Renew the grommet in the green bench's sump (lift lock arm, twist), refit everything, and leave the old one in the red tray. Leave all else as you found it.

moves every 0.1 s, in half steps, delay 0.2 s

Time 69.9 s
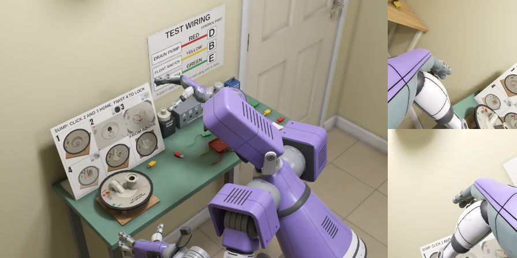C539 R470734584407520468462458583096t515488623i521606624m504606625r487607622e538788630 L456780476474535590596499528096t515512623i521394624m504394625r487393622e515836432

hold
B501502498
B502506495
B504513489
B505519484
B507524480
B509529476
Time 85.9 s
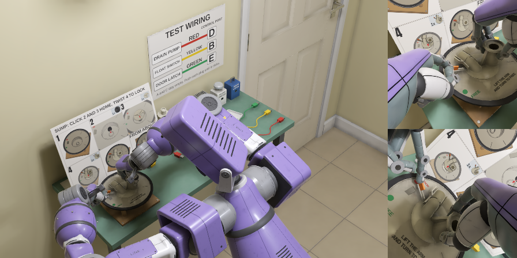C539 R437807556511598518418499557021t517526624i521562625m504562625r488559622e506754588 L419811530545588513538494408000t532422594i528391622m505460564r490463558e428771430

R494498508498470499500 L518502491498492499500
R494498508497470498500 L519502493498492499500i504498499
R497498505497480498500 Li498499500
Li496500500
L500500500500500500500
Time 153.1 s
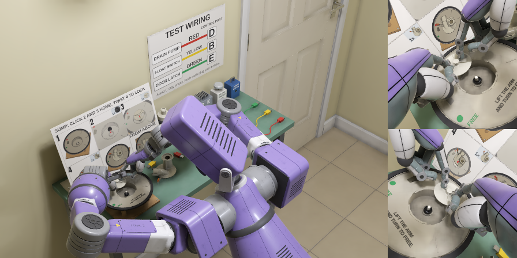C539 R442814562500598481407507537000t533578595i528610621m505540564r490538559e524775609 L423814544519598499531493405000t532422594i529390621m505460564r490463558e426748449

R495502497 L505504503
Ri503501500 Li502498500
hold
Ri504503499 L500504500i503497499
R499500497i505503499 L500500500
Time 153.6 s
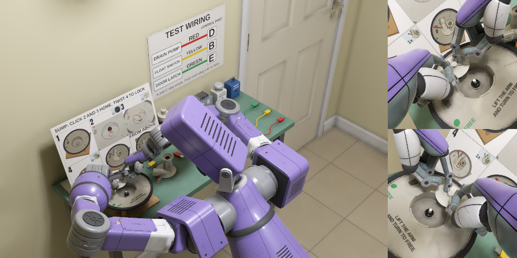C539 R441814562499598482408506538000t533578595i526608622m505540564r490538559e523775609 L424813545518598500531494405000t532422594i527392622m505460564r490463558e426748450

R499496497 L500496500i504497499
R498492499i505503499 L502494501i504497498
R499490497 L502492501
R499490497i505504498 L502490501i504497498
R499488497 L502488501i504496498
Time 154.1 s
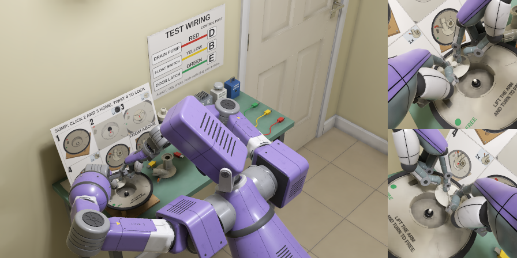C539 R441813562500598482408507538000t533578595i528609622m505540564r490538559e523774609 L423813545519598499532493405000t532422594i527392622m505460564r490463558e426747449

Ri505504498
Li505496499
hold
hold
Li505495498
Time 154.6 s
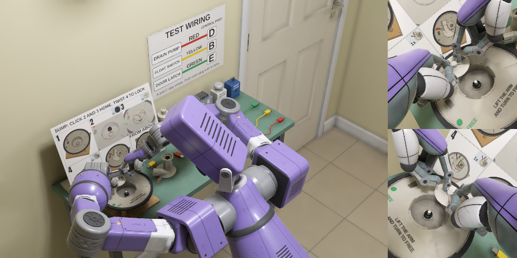C539 R442811562500598482408507538000t533578595i528610622m505540564r490538559e523773608 L423811545518598499532493405000t532422594i528391622m505460564r490463558e427747449

hold
R507500490i505503498 L511500495i505495497
R517500478 L523500484i505495497
R527500467 L530502472
R529502464 L533502469
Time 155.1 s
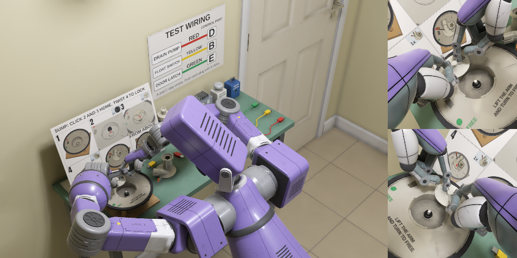C539 R442811562500598482408507538000t533578595i528610622m505540564r490538559e524773609 L424811544518598499532493405000t532422594i528391622m505460564r490463558e427747449

R527504467e501490498 L532504473
R523506472e502494501 L526506479i505495498e504518476
R516508479 L520508484
R507514486 L513514492
R500512493i506503499 L506512499
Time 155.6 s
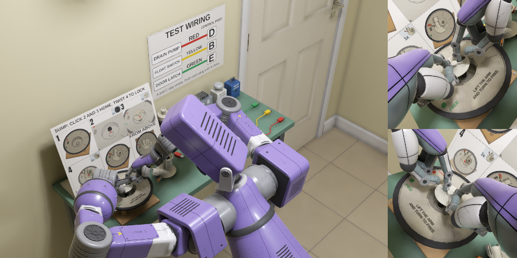C539 R449812554500598482408507538000t533578595i528609621m505540564r490538559e524772609 L431812537518598499532493406000t532422594i529391621m505460564r490463558e429751440

R501512496 L503512502
R499508497 L503510502
R498508496 L503508502
R498508496i506503498 L503508502
R498508496 L503508502
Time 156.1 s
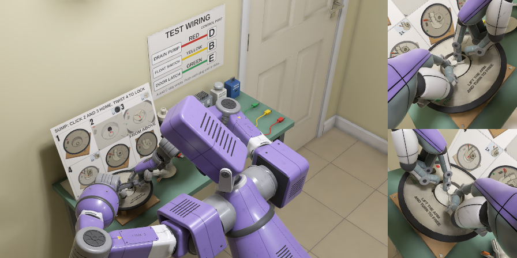C539 R450816553500598482408507538000t533578595i529610622m505540564r490538559e524774609 L432816536518598499532493406000t532422594i529390621m505460564r490463558e428753439

R499506497 L503506502
hold
hold
Ri505504498 Li505495497
hold
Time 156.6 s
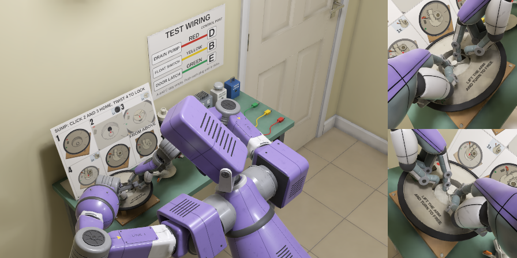C539 R450817553500598482408507538000t533578595i529610621m505540564r490538559e524775609 L432817536518598499532493405000t532422594i529390622m505460564r490463558e428753440

R498502496 L503502502
R498506496 L502506501
R498508496 L501508503i504495498
R498510499 L501510503i504496498
R497510498 L501510503
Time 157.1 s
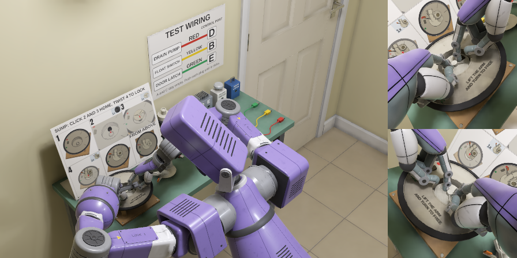C539 R450818553500598482408507538000t533578595i529610621m505540564r490538559e524776609 L432818536518598499532493405000t532422594i529390621m505460564r490463558e428754439

R497510498 L502510501i504495498
R497506498 L502506501i504494498
R495502497i504504499 L503502502
R495498497 L502498504i503495499
R496498495 L502498504i503494498
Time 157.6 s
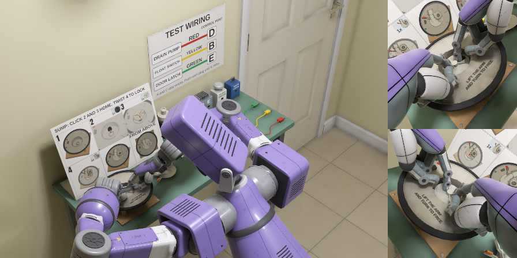C539 R450818553499598482408506538000t533578595i529610621m505540564r490538559e524776609 L432818536518598500532495405000t532422594i529391621m505460564r490463558e428755439

R496496495i505506497 L502498504
R498494496i505505498 L503494502i504493497
R497492498 L502492501
R497490498i505506497 L501492503i504493497
L501492503i504495497
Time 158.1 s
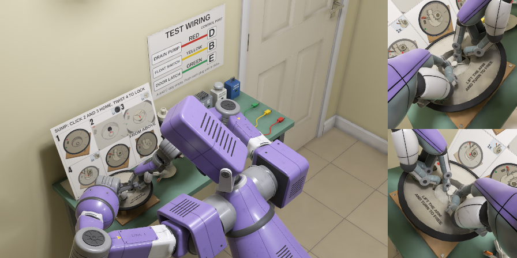C539 R450817553500598482408508538000t533578595i528609622m505540564r490538559e524776609 L432817536519598499532493405000t532422594i528391622m505460564r490463558e428753440

Li504496497
Li504496497
Ri505507496
Li499502501
R500494500 L497496498i497505503
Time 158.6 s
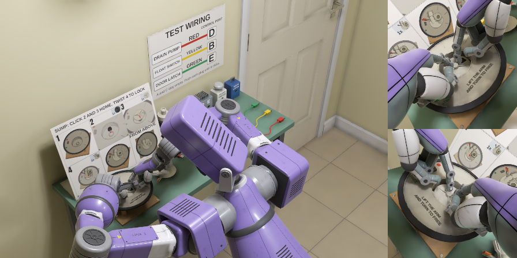C539 R450817553501598482408508538000t533578595i529609622m505540564r490538559e524775609 L432816536519598499531493405000t532422594i532385619m505460564r490463558e428753440

R505488503i505506497 L494490494i496505503
R510480507i501500500 L492480490
R509468508i497496502 L491470492
R511460512i496495503e516476505 L488462490
R517454518e524470507 L482458483e508510481
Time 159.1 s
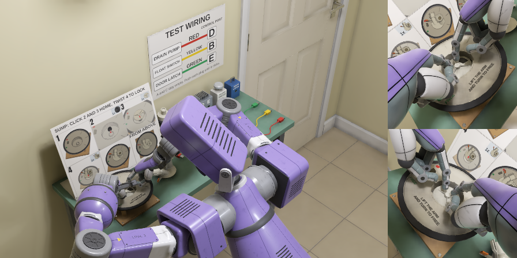C539 R451813554500598481407507537000t533578595i533615619m505540564r490538559e526773610 L431813535519598499531493405000t532422594i529390621m505460564r490463558e429754437

R526454527 L472462474
R534456539 L461470465
R543460548 L453480455
R547460553 L448482451
R537470541 L459486461
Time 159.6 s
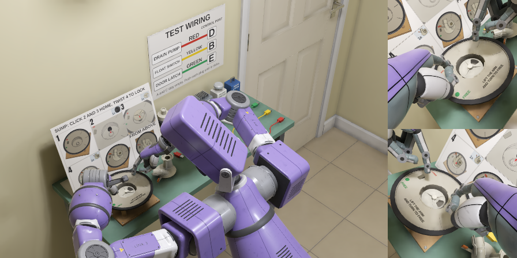C539 R458801561500598481407507537000t533578595i529610621m505540564r490538559e537768614 L423803528519598499531493405000t532422594i529390621m505460564r490463558e430763430

R519486522
L495500497
hold
hold
Rt500498502i499499500
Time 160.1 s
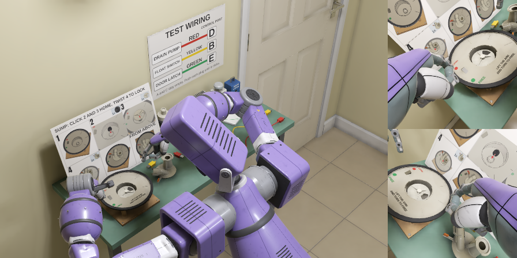C539 R464796568500598481407507537000t533578595i529610621m505540564r490538559e544768616 L417801522519598499531493405000t532422594i529390621m505460564r490463558e430769428

Rt499484516i497499501m500498512r500498505
Rt494457529i495497502m499510540r500498528
Rt487432528i494497502m499541557r498520555
Rt486429514i495496502m498565546r497556556
Rt487449500i497498501m499556521r498569533
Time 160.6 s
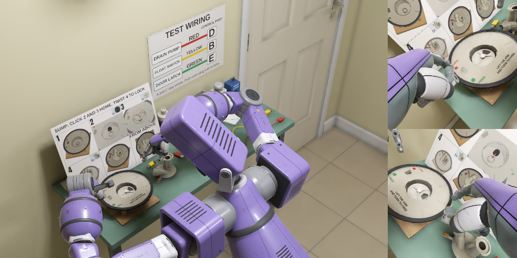C539 R464796568500598481407507537008t530552617i525609623m506541592r490533576e544768615 L417801522519598499531493405000t532422594i529390621m505460564r490463558e430769428

Rt493473495m500529503
Rm500510499
Rr500508499
hold
R501502513504496501500t500510502i500491502m500495500r500495500
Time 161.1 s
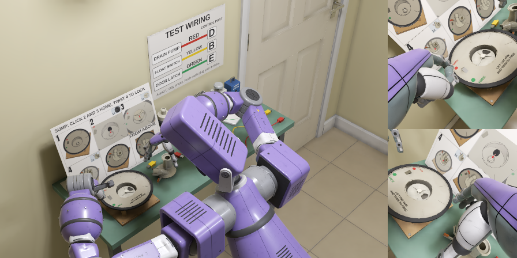C539 R464796568500598481407507537096t515488623i521606624m504605625r488604622e544768615 L417801522519598499531493405000t532422594i529390621m505460564r490463558e430769428

R503508538516484501500t500516502i500485501m500489500r500488500
R506514559524476499500t500517501i500485501m500488500e535504509
R507516565527474499500t500512500i500490500m500488500r500489500e535508509 L500500500
R509516563526474500500t500504500m500488500r500489500e533514508
R509518563526472500500t500505500i500496500m500495500r500490500e533516508
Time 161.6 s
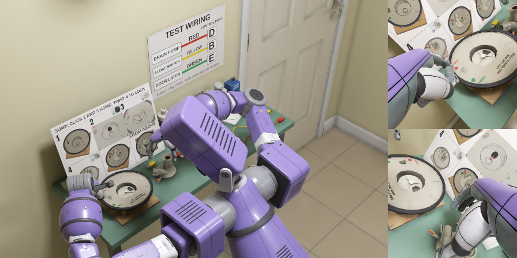C539 R465799580502600497403502523070t515506624i521589626m504593625r488594622e549769617 L417801522518598499531493405000t532422594i529390621m505460564r490463558e430769428

R507518562526474500500i500497500m500495500r500496500e533514505
R506522557524478499500i500497500r500498500
R504530541517484499500t500503500i500499500
R505542522510490499500t499500500
R503540509i500499500
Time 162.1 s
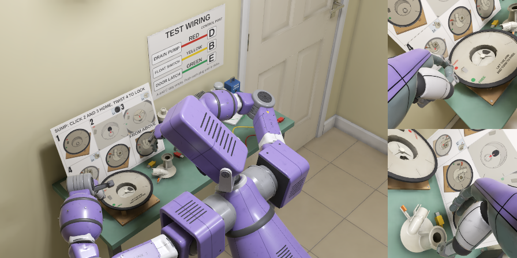C539 R467805596500598519400500502059t515511624i521585626m504584625r488585622e557774619 L417801521519598499531493405000t532422594i529390621m505460564r490463558e430769428

R501522503502498501500t500499500
hold
R500500500500500500500
hold
R500506500
R498524499
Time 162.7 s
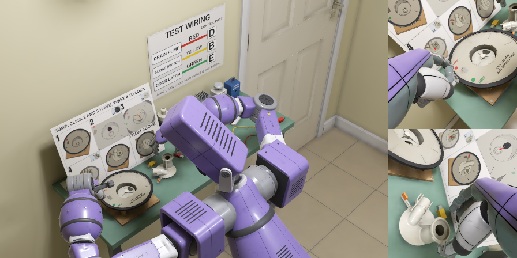C539 R468810597500598521400500499058t515510624i521584626m504584625r488584622e559777619 L417801521519598499531493405000t532422594i529390621m505460564r490463558e430769428

R498536499500498500500t500505500i500496500m500495500r499495500
R498536499
R500532500i500496500m500495500r500495500
R500528500t500503500m500499500
R500518500t501512498i500493499m500497499
